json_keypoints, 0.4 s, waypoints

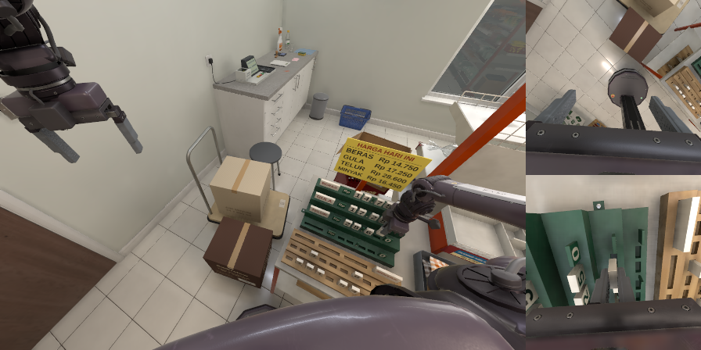R 318 -584 136, 0 1 -100, -76 65 1, 11. L 475 226 596, 0 0 -100, 0 -100 0, 110. Base. Head -14 48. Camera 132 -22 828, 65 -16 -74, -24 -97 0
{"right": {"points": [318.3, -584.5, 256.3, 329.9, -593.6, 136.2, 306.5, -573.5, 136.4]}, "left": {"points": [475.5, 226.0, 716.0, 475.2, 161.0, 596.0, 475.1, 291.0, 596.0]}, "base": [0.0, 0.0, 0.000], "head": [-0.239, 0.836]}

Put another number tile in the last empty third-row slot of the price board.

{"right": {"points": [317.8, -583.4, 236.3, 325.8, -590.1, 116.3, 310.6, -577.0, 116.3]}, "left": {"points": [475.1, 227.4, 715.9, 474.9, 162.4, 595.9, 474.8, 292.4, 595.8]}, "base": [-0.1, 0.0, -0.001], "head": [-0.229, 0.829]}
